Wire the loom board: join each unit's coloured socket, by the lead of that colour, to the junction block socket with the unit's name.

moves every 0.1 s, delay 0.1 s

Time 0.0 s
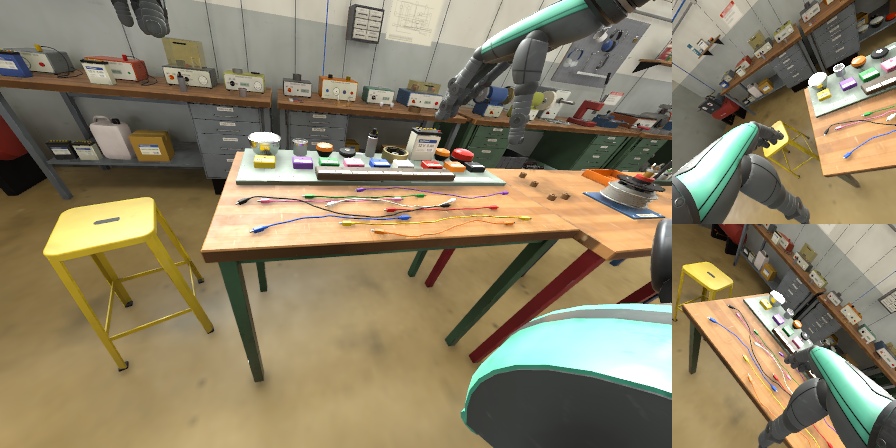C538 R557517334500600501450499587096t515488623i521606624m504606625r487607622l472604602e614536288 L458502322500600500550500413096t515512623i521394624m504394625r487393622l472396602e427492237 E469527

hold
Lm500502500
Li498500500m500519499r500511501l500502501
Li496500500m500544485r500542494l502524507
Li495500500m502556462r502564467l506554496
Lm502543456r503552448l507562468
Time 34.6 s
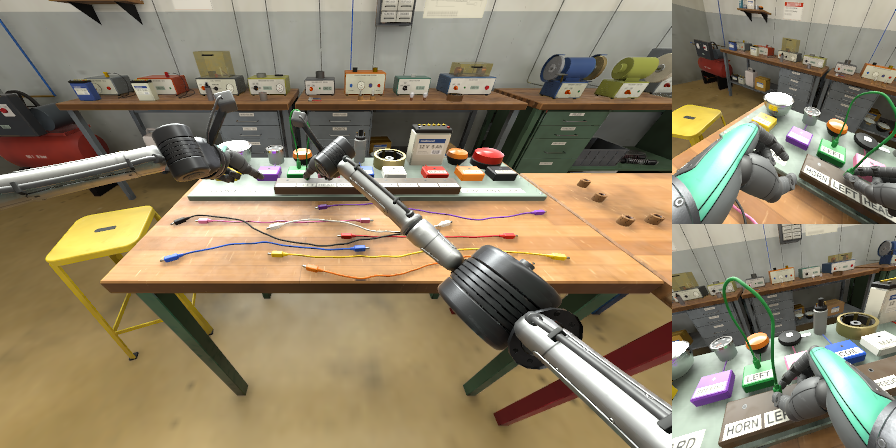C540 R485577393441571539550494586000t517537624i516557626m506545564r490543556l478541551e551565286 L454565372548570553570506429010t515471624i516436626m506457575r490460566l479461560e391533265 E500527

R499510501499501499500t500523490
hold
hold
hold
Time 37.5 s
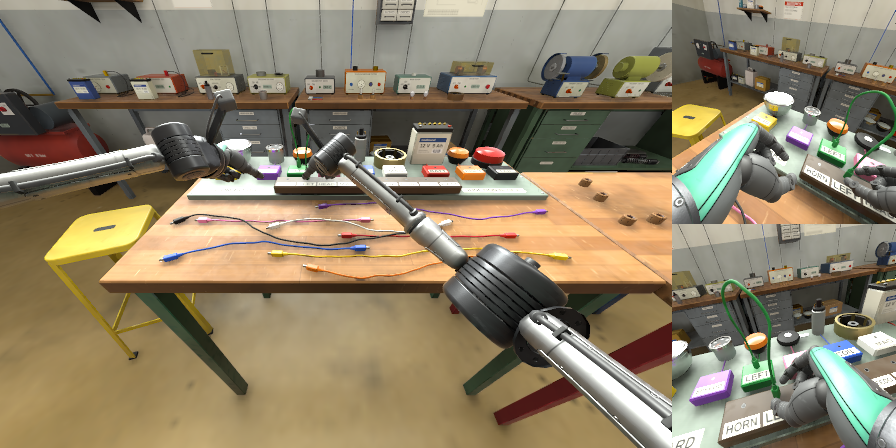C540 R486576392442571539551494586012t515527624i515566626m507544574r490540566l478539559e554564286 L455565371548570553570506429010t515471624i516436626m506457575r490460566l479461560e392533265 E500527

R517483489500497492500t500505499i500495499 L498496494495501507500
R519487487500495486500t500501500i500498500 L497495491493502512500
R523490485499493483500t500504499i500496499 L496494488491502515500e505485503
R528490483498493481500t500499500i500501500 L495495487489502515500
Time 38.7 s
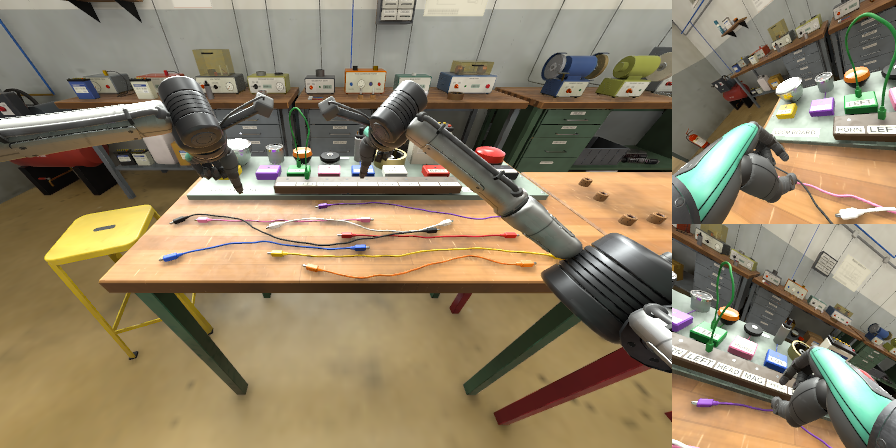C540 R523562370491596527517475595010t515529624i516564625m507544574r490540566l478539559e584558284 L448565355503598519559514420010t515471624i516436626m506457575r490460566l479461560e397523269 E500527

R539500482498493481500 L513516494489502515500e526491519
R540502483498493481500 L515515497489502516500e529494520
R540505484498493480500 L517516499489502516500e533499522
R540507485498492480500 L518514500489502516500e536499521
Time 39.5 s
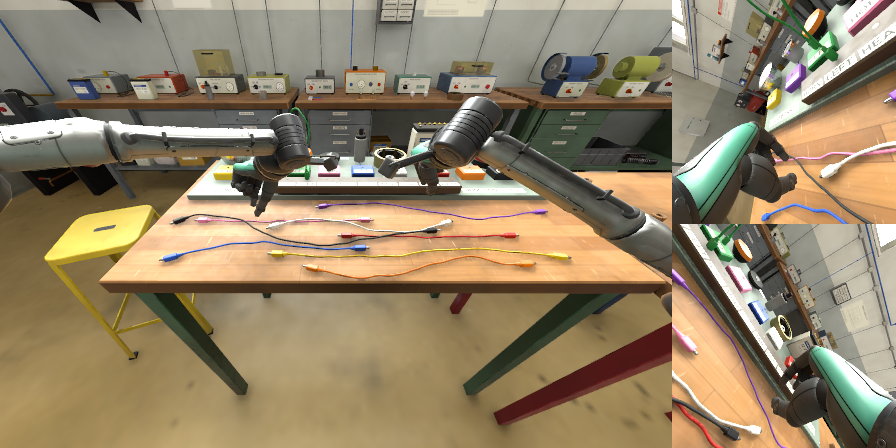C540 R555566357535590525485479597010t515529624i516564625m507544574r490540566l478539559e606554270 L458577352462592491548512413010t515471624i516436626m506457575r490460566l479461560e423521284 E500527

R525530493498493481500 L518511501490502515500
R519530495499493481500 L517509501490502515500
R512525497499494484500e505501493 L514507500491502513500
R506518499499496489500 L509504500494502509500
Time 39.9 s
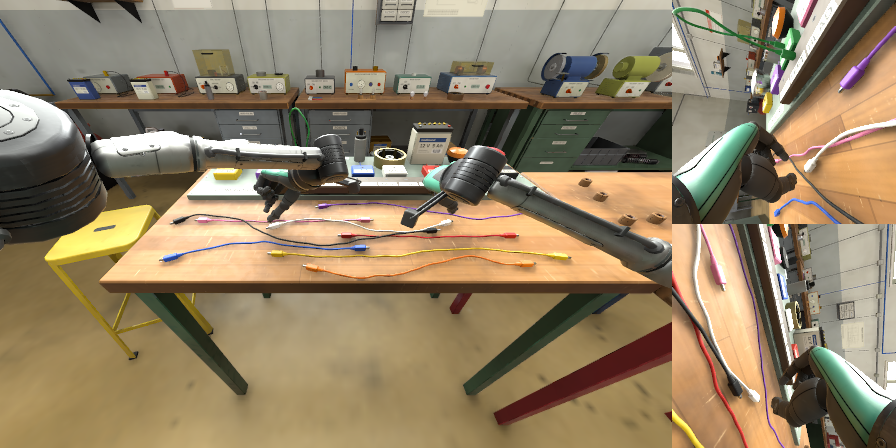C540 R568578353558576528470489595010t515529624i516564625m507544574r490540566l478539559e612556263 L466582352441578478543508410010t515471624i516436626m506457575r490460566l479461560e439524289 E500527

R502508500499498494500 L504502500497501505500
hold
hold
hold
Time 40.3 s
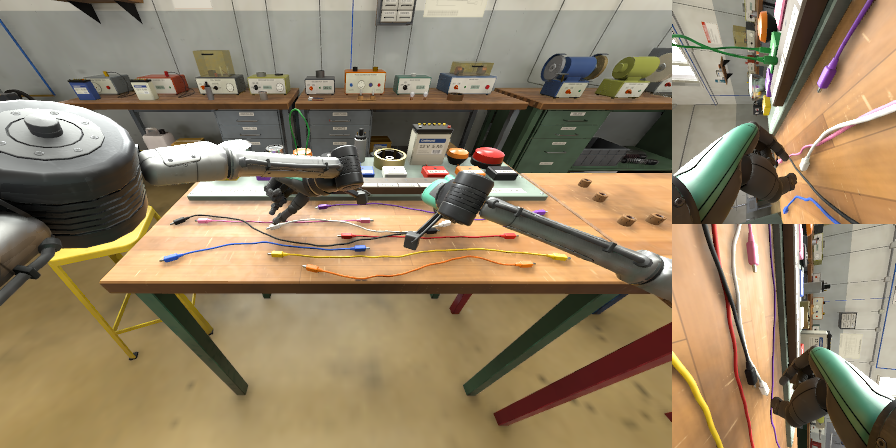C540 R570583353565570529465494593010t515529624i516564625m507544574r490540566l478539559e613556263 L468583352434570475541506409010t515471624i516436626m506457575r490460566l479461560e446527290 E500527

R500504499 L500505499
R500510499 L500510499500499500500
R500514500 L500514499
R499514500t500501500i500499500 L500515500500499500500t500498500i500503500
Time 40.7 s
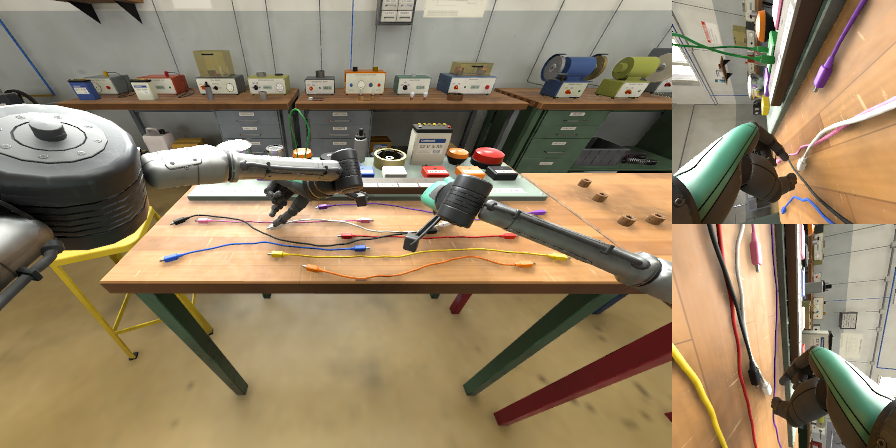C540 R570584353565570529465494593010t515529624i516564625m507544574r490540566l478539559e613557263 L468585352434571475541506409010t515471624i516436626m506457575r490460566l479461560e446528290 E500527

R499512500t500504500i500496500 L500512500t500496500i500505500
R500507499 L500507499t500496500i500506500
Ri500496500 L500503499t500496500i501506500
R500501499t500503500i500496500 Lt500496500i501506500
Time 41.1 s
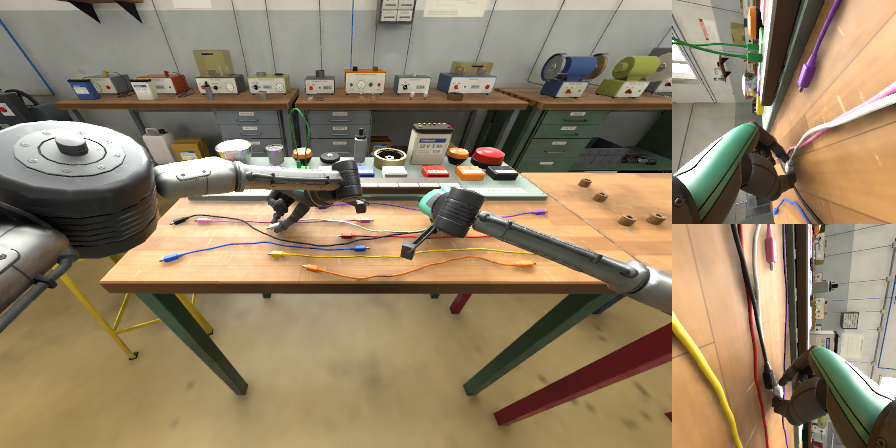C540 R570589353565570529465494593006t515532624i516561625m507544574r490540566l478539559e613558262 L468590352434570474542506409005t515468624i516440626m506457575r490460566l479461560e447531290 E500527

Rt500503500i500496500 L500501500i501506500
Ri501496500 Lt501499500i500503499
Rt501499500i500499500 Lt502494498i501507497m500500498r500499499l500500499
Rt502503499i501496498 Lt502490496i501511495m500500497r500500497l501500497
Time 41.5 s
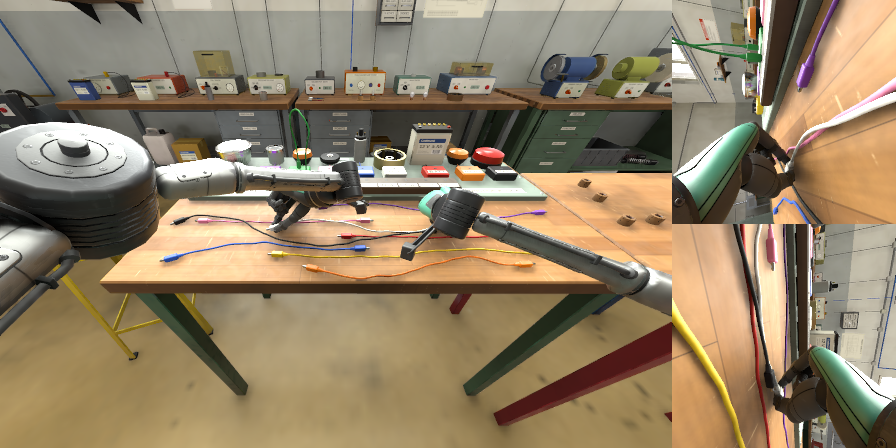C540 R570590353565570529465494593002t514534624i516558626m507544574r490540566l478539559e613559262 L468590352434570474542506409002t514466625i516443627m506457575r490460566l479461560e447531291 E500527

Rt502508498i501492497m500500497r500500497l501500498 Li502510496m500500497
Rt502510498i501491497 L500499500t503489497i502510497m500500497r500500497
R500495500t502510497m500500497r500500497l501500497 L500494500m500500497r500500497l501500498
R500488501t502508498i501493498m500500497r500500497 L500488500t502491498i501509497m500500497r500500497l500500498e500490499
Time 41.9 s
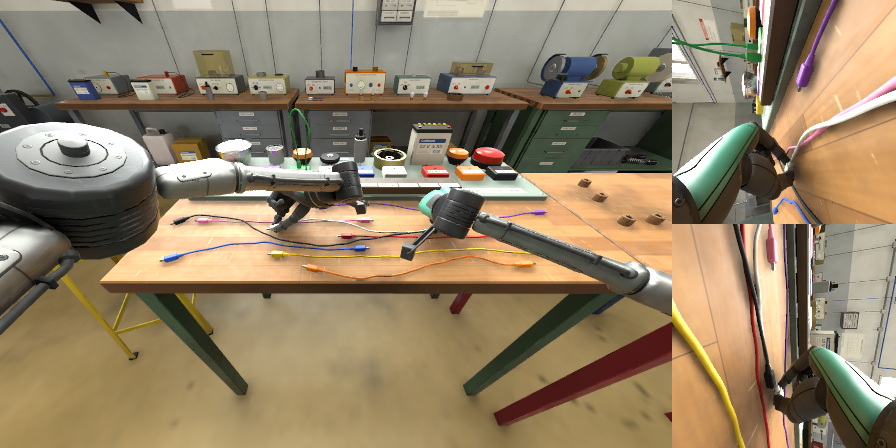C540 R570590353565570529465494594001t514534624i516556625m507544572r490540564l479539558e613559262 L468590352434570474542506409001t514466624i516444625m506456571r490460563l479461557e447531291 E500527

R500484501t502507498i501494498m500500497l501500498 L500484500t501495499i500506498m500500497r500500497l500500498
R500484500t501503499i500496499m500500497r500500497l500500498 L500485500t500496499i500505498m500500497r500499498l500500498
R500489499i500497499m500500497r500501498l500500498 L500490499t501495499l500499499
Rt501503499l500501499 Lm500500499r499498500
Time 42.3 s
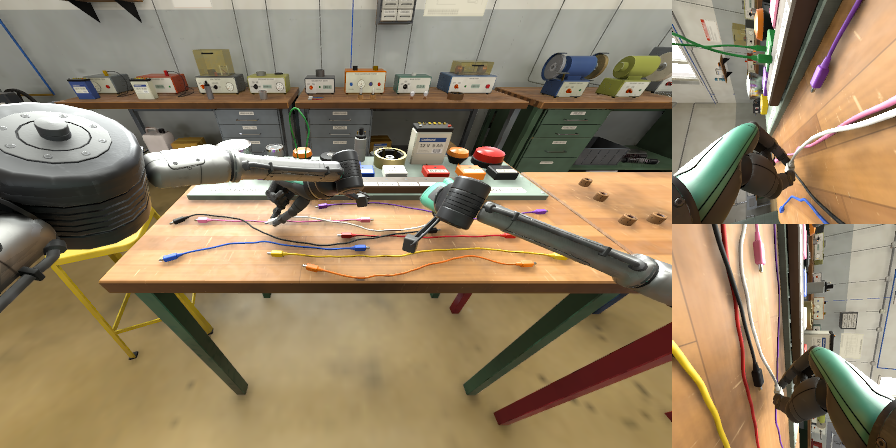C540 R570585353565570529465494594001t514535624i516557625m507544569r490540561l479539556e613557263 L468586351434570474542506409001t515466624i516444626m506456568r491460560l479461555e446527290 E500527

Rm500500499r500502500 Li501505499
Rm500500501
R500499500501501500500 L500499500
R500495500501502503500 L500495500502500497500
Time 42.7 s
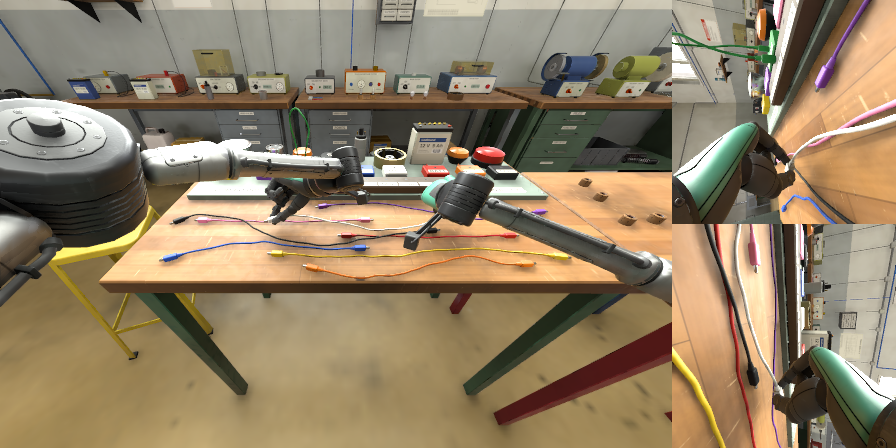C540 R570583353565570529465494593002t515534624i516557625m507544567r490541560l479540554e613557263 L468584351434570474542506409001t515466624i516444626m506456567r490458560l479460554e446526290 E500527

R501490500502504507500 L500490500504499494500
R503482501503507512500 L501484500506499489500
R504477502504509515500e503492499 L503479501507499487500
R505472506505510517500 L505475505508498485500
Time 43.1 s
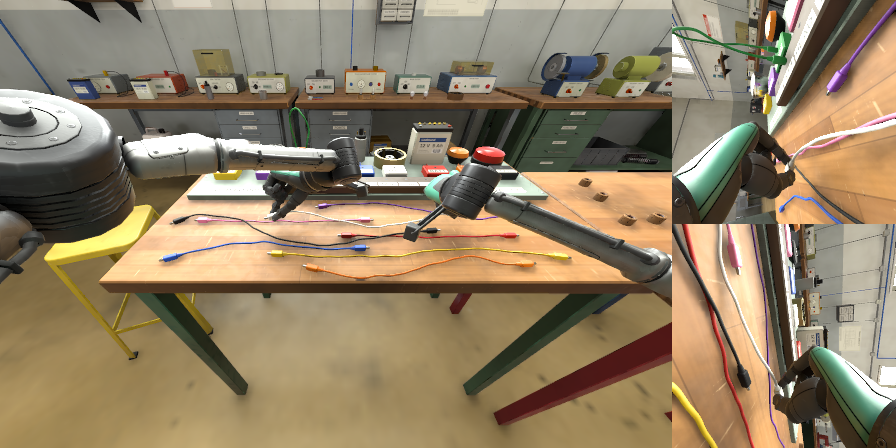C540 R571580353560575528471488595002t515534624i516557625m507544568r490542560l479540554e613556262 L469581351440577477543507410001t515466624i516444626m506456567r490458560l479460554e442524289 E500527

R506471510505510517500 L507475508508498485500
R506473515504510517500 L510477511508498485500
R505476520504510517500 L511479513508499485500
R503480524505510518500 L513482515508499485500
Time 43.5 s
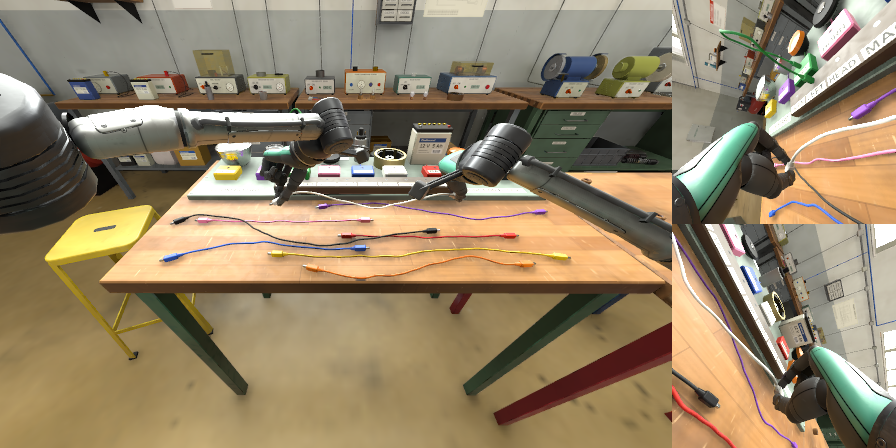C540 R572570356546585526487478597002t515534624i516557625m507544568r490542560l479540554e613553264 L472572354456588484546507412001t515466624i516444626m506456567r490458560l479460554e436520288 E500527

R501483526505510517500 L514484517508498485500
R499487528505510517500 L515487518508498485500e500498499
R498491529505510517500t500504499i501496499 L516490518509499485500e500499500
R496495529505510517500t500505499i501495499 L516492519509499485500e501501501
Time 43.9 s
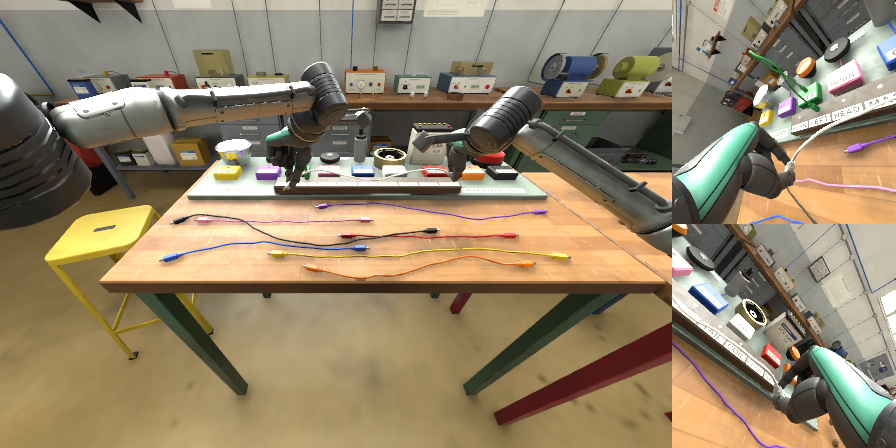C540 R572562368525593526510471595002t515534624i516557625m507544568r490542560l479540554e608553269 L479565362479598495550507414001t515466624i516444626m506456567r490458560l479460554e436519287 E500527

R494497529505510517500t500506498i501494498m500500499r500500499l500500499 L517493519509498485500
R491500529505510517500t500507498i501493497m500500498r500501498 L517496519508498485500
R491502529505510517500t501508498i501492497m500500497l500501498 L518498519508499484500t500495499m500500501
R489503528505510517500t501509497i501492497m500500497r499501498l500501498e480500513 L517500519509499484500
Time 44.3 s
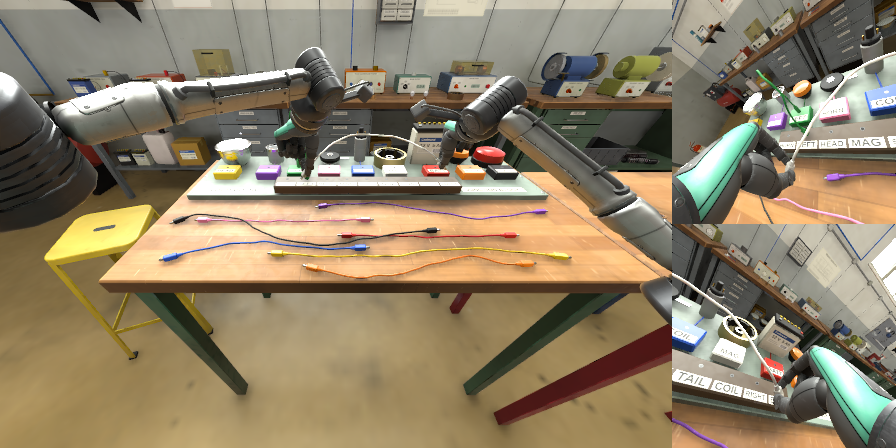C540 R570561378508595529528470591001t514534624i516557625m507544567r490541559l479541554e601554275 L486562369497600505553506416001t515466624i516444626m506456567r490458560l479460554e436520288 E500527

R488504527505510517500r499501498 L518501519509498485500
R487503526505510517500m500501498 L518502518509498485500t501493498i501507498
R487506525505510517500t501508498l500500499 L519505517509499485500i501508497m500500499r500500499l500500499
R487506525505511517500 L518506518509499485500t501491497i501509497m500499498r500499498
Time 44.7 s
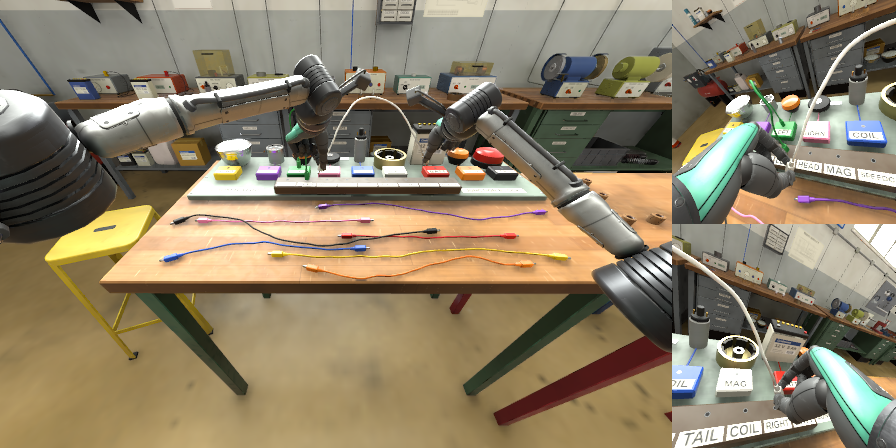C540 R564563392487592537550474583001t514535624i516557625m507544564r490543557l478542552e592555281 L495563379521596518556503417001t514466625i516444626m506456568r490458560l479460554e438524289 E500527

R486507525505511517500 L518507517509499485500t501491497i501510496m500500497l500499498
R485506524505510517500 L518508516509498484500t501489496m500500497r500499498
R485507521505510517500 L517509514508498484500t501489497m500500497r500499498l500499498
R487506518505510517500 L515509511508498485500m500499498
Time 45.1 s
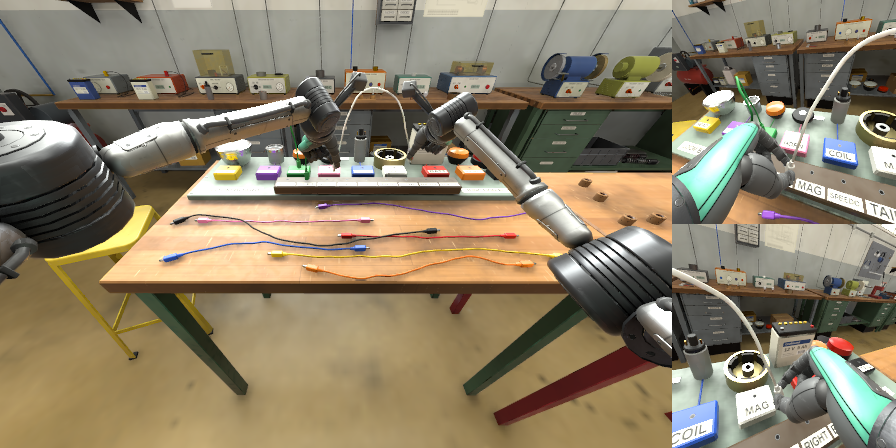C540 R557565403471584545567484573001t514535624i516557625m507545563r490543557l478541551e581555285 L504565386541586530558501419001t514466624i516444626m506456565r490457558l478459552e438530290 E500527

R489506515505510517500 L513509509508499486500t501492498i501509497e496511500
R493508511504509514500t501506499i501495499 L509511507507499488500i501508498
R495511507503506510500t501503499i500497499m500499501r500499501l501500501 L506513504505499491500t501496499i501505499m500500501r500501501l501500501
R498512503501503505500m500499503r500499502l501499502 L503513502503499495500m500501503r500501502l501501502
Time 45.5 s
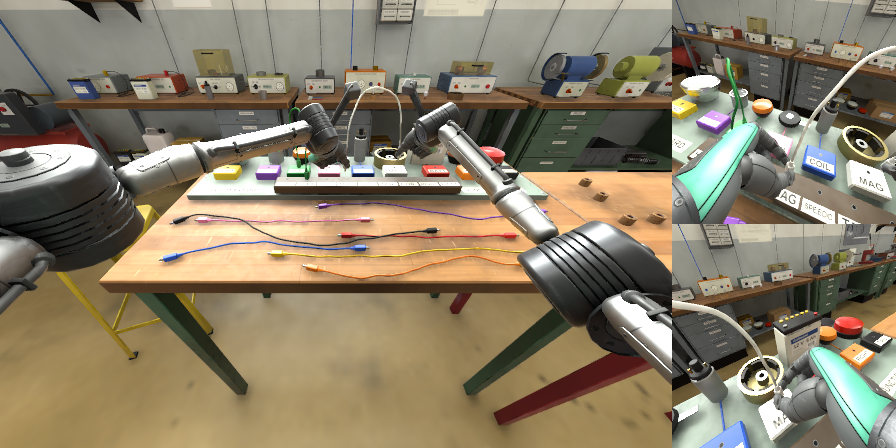C540 R552568410459573555578497562001t514535624i516557625m507545563r490543557l478541551e574556287 L510569391556573539560497420001t514466624i516444626m506455563r490457556l478458551e438535290 E500527

R499510501 L501511500502500498500r500501503
R500505500m500500503r500499502l501499502 Lm500501503l500501502
L499502499
R500500499
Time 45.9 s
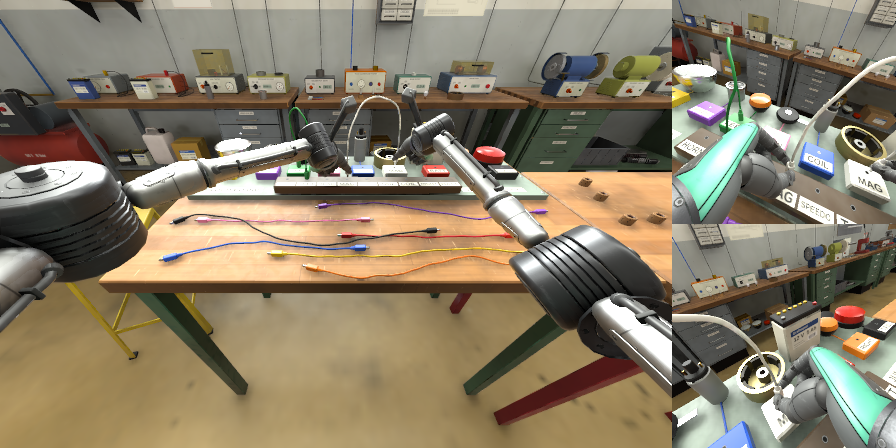C540 R552572411457570557580500560002t514534624i516557625m507544566r490542559l479540553e572557287 L510573391559569542560497420001t514466624i516444626m506456566r490458559l478459553e437538290 E500527

hold
hold
R500500500501500500500 L500500500500500501500
R500501499
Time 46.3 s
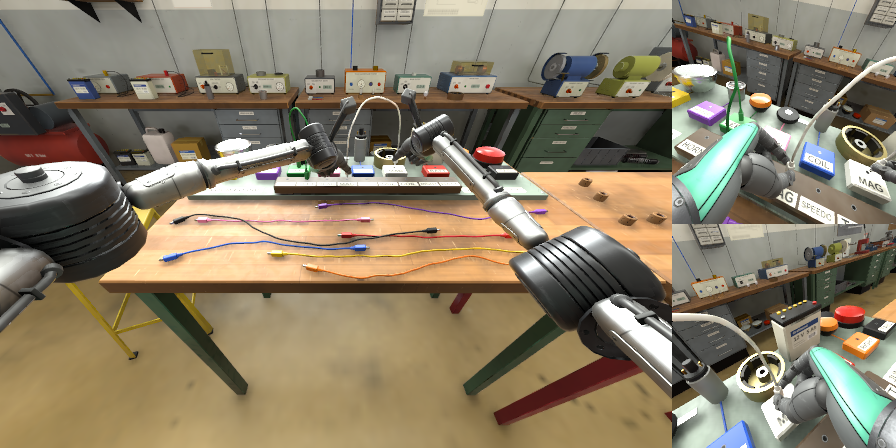C540 R552572411457570557580500560002t514534624i516557625m507544567r490541559l479540554e572557287 L510573391559569542560497420001t514466624i516444626m506456567r490458559l478460554e437538290 E500527

R500503499 L500501500500500503500
R500504499501501499500 L500503499501500504500
R500505500 L500504499
R500505500501500500500 L500505499
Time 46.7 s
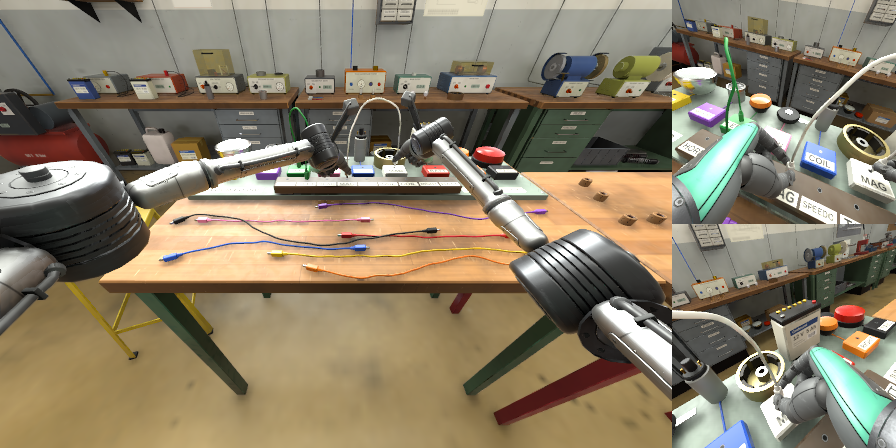C540 R552573411458570558580498560002t514534624i516557625m507544567r490541559l479540554e573559286 L510574392557571542560499420001t514466624i516444626m506456567r490458559l478460554e438538290 E500527

R499503500 L500504500
R500503499 L500503500
hold
Rt500504499r500500501l500500501 L500502500t500494499i501506498
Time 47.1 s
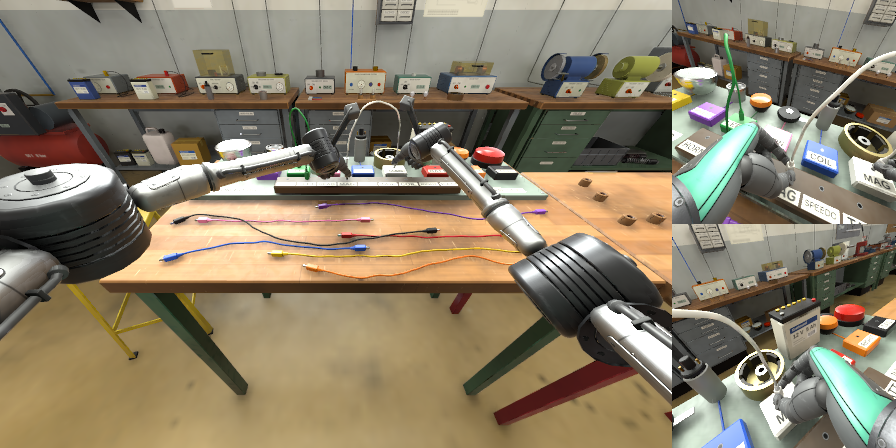C540 R552574411458569559580498560002t514534624i516557625m507544567r490541559l479540554e573560286 L510575392556571543560500420001t515466624i516444626m506456567r490458559l478460554e438539290 E500527

Rt500505499i501496499 Lt500493498i501507497l501500500
Rt500506498i501495498m500500499r500501499l500501499 Lt500492498i501508497m500500499r500500499l501500499
Rt500507498i501493498m500500498r500501498 Lt500491497i501509497m500499498r500500498l500499498
Rt500508498m500500497r500501497l500501498 Lt500490497i501510497m500500497l500499498
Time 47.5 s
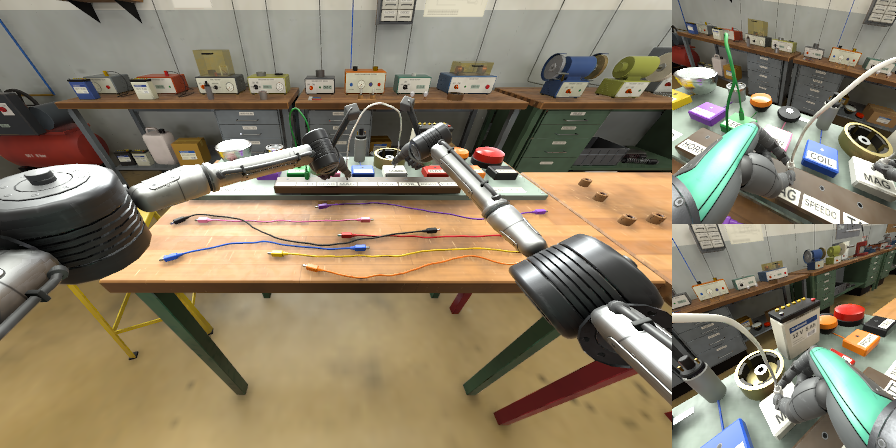C540 R552575411458569559580498560001t515534624i516557625m507544567r490542560l478540554e573560286 L510576392556571543560500420001t515466624i516444626m506456567r490458559l479460554e438539290 E500527

Rt500509498i501492498l500501498 Lm500500497r500499498
R500502501t501511496i502489496 Lt500487496i502513495m500500498
R499505501t502519493i503481492 L500504501t502479492i504521491
R499508502t502523490i504477489r500500499 L500507502t503475490i505525488
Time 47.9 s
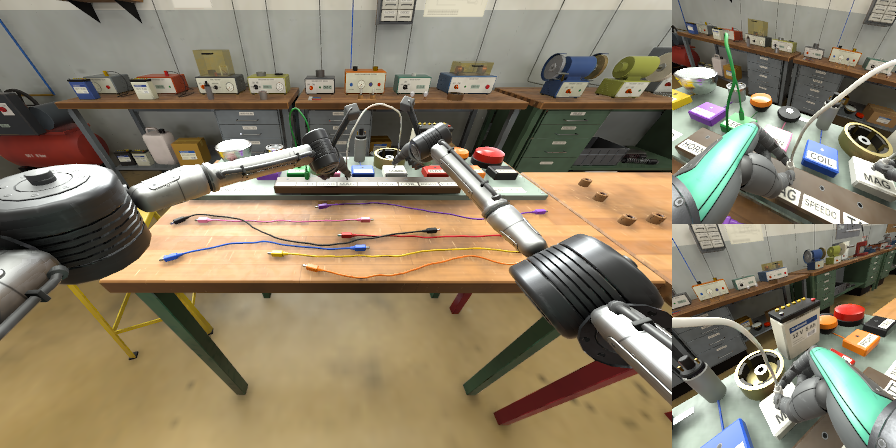C540 R552575411458569559580498560001t514535624i516557625m507544564r490543557l478542552e573560286 L510576392556571543560500420001t515466624i516444626m507456564r490457557l478459552e438539291 E500527

R499510502t503523491m499501499 L501510503t503474489i505525488
R500512503 L501511503499500501500r500500499l500500499
R500514503r500501499 L501512503t502475490
R500515503 L501513503
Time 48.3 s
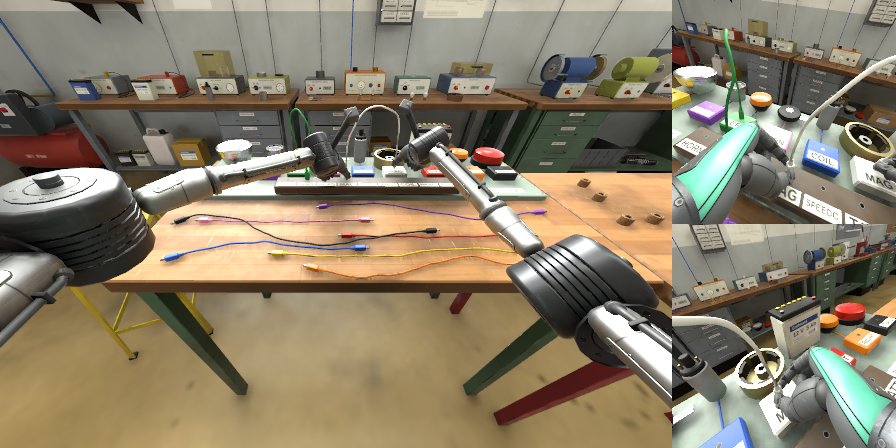C540 R552576412458569559580497560000t515536623i518556625m506545563r490542557l478542551e573560287 L510577393556571543560501420000t515465624i516445626m507455564r490457557l478459552e439540291 E500527

L502513503
hold
hold
hold
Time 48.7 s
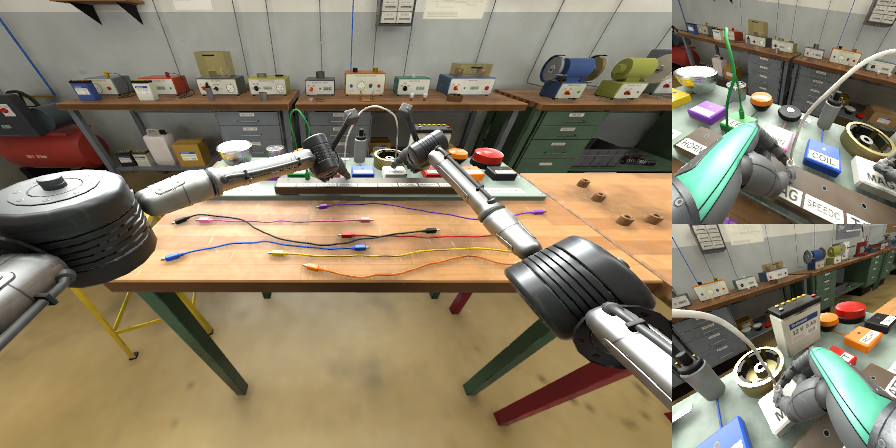C539 R552577412458568560580497560000t515536623i518556625m506545563r490543556l478542551e572561287 L510577393556571543560501420000t516465624i516445626m507455564r490457556l478459551e439541292 E500527

hold
L503512503
L504513502t499475490m500499499
L505514502
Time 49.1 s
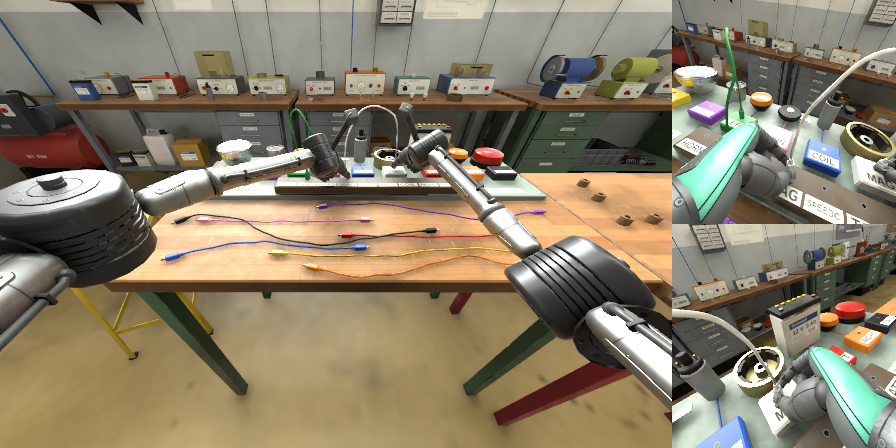C539 R552577412458568560580497560000t515536623i518556625m506545563r490543556l478542551e572561287 L510577393556571543560501420000t517465624i516445626m507455564r490457556l478459551e439541292 E500527

Lt502475490
L503512502
hold
hold
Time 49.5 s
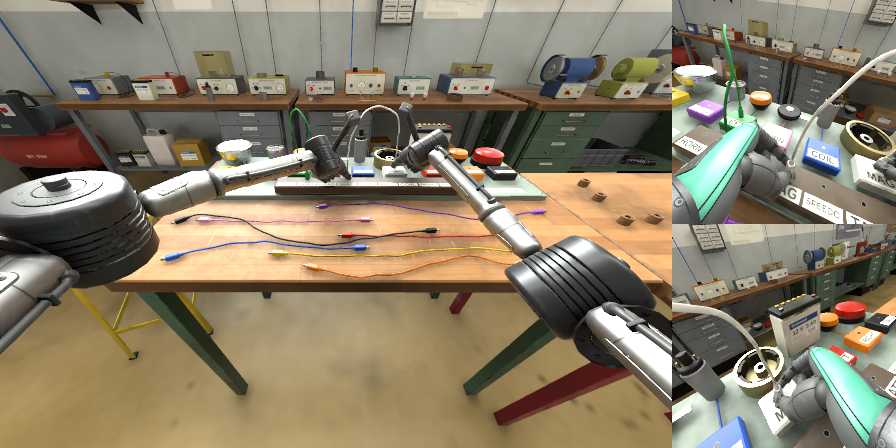C540 R552577412458568560580497560000t515536623i518556625m506545563r490543556l478542551e572561287 L511578393556571543560501420000t516465624i516445626m507454563r490457556l478459551e440541292 E500527

R500504501e503498500 L501504500e499496500
R500499499t501517494i501483493 L500498499t501481493i503520492e496493499
R501498499t500506498i500494498 L500498499t500494498i501507498
Rt501499500i501500500 L500498499500500500500t500501500i498500500
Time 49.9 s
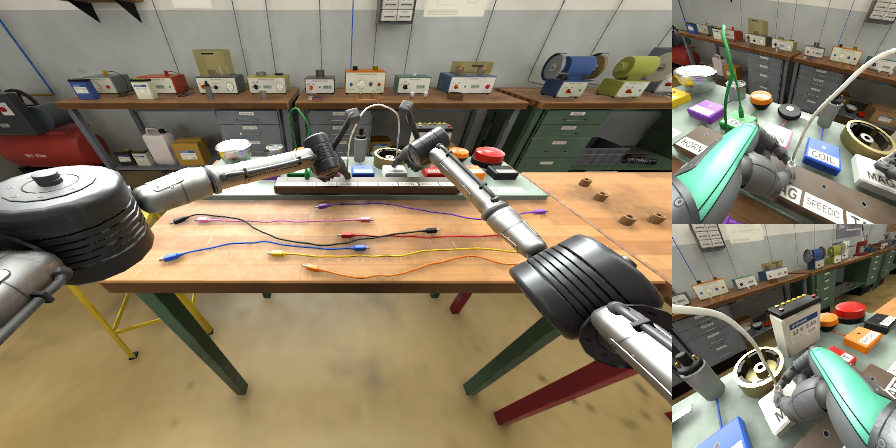C540 R552577411458569559580498560000t515536623i516557625m506545563r490543556l478542551e573560286 L510578391556572542560500420000t516465624i521445626m507454563r490457556l478459551e439540290 E500527

Rt501499500i501501500 Lt500502500i494499499
Rt501498500i501501500 Lt501502500i498499499
Rt500498500i500502500 Lt501502500i499499499
Rt500494500i500506500m500500502r500499501l500499501 Lt501505500i499494499m500500502r500501501l500501501
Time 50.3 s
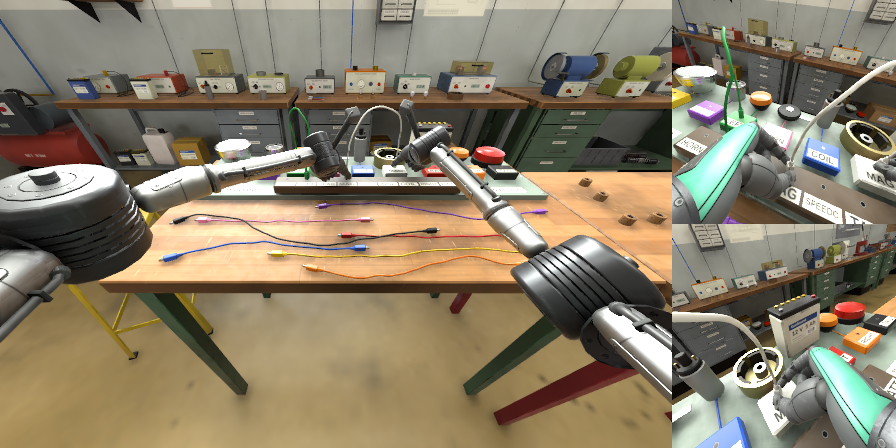C540 R552577410458569559580498560004t515533624i517559625m506545563r490543556l478542551e574560286 L510577391556571542560500420004t516467624i516442626m507454563r490457556l478459551e438539290 E500527

Ri499507500m500501504r500500503l500500503 Lt500507500i499490499m500503504r500503503l501502503
Rm500499505r500499504l500499504 Lt499504500m500501504r500502506l501502505
Ri499503500m500500505r500497505 Li500496500m500501507r500501504
Rt500499501i499501500m500497505r500498506l501497504 Lm500500505r500500503
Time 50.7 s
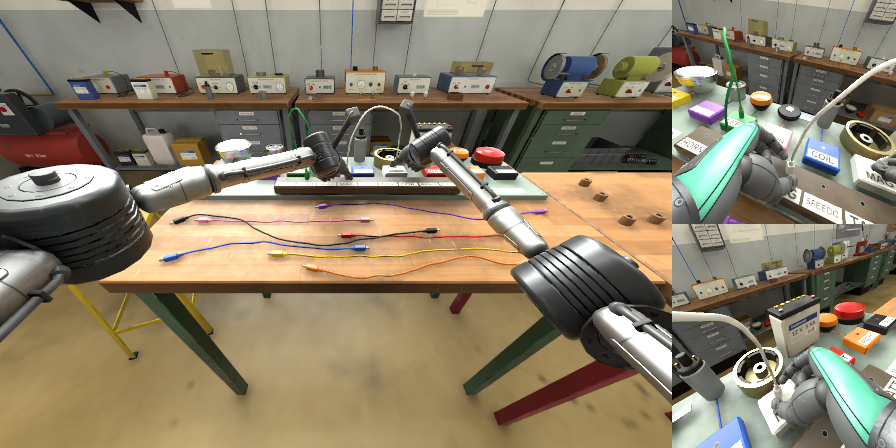C540 R552576411458569559580498560012t515528624i517566625m506545567r490542560l478541555e574560286 L510577391556571542560500420014t516473624i515433625m507456566r490460560l479461555e438539290 E500527

Ri499500500m500498504l501498503 Lm500500503r500500502l500500502
Ri499500500m500499504l501499503 Lm500500502
Ri499500500r500500502 Li500501500m500500502r500500502l500500502
Rl500500502 L499499499r500500502
R501496497m500500501 L497495498m499500502r500500502l500500502
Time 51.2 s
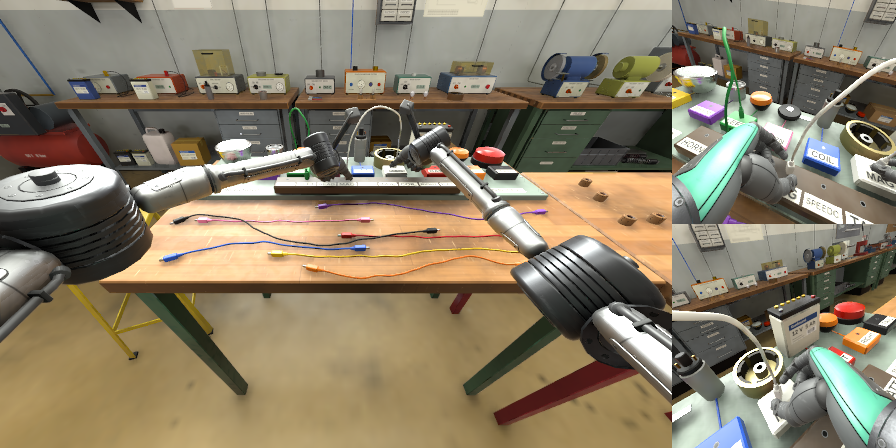C540 R552577411458569559580498560013t515527625i516566626m506543573r490541565l479539558e574560286 L510577391556571542560500420013t515473624i515433625m507457572r490460563l478461557e438539290 E500527

R504490494m500500501 L495490496m499500502r500500502
R507484490500500499500 L492485492500500501500
R509481487499499497500t500502500i500499500 L490481489500501502500t500498500i500501500l501500501
R508480486497497493500t500506499i500495499m500500499r500500499l501500499 L492482487499503507500t500497500i500502500l501500500
